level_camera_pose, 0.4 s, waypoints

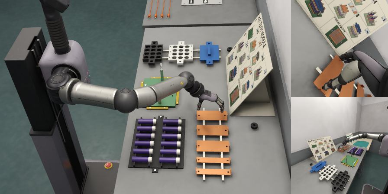R 167 1215 1250, 2 100 -1, 100 -2 -4, 81, tips 13 -9 103, 18 88 104, 3 89 105, -10 89 102. Base. Camera 1263, -6 67 74, 100 9 0
R542804562502600499600498496081t500500500i500500500m500500500r500500500 B500500500

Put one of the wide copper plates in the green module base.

R542805562501600499600499497081t500499500i500501500m500501500r500501500
